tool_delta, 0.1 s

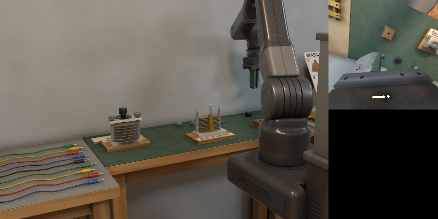R 368 330 1670, 0 100 0, -68 1 -73, 13. Base. Camera 494, -1 25 97, 100 3 0

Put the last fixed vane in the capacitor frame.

R497533497499500461487 B500500500
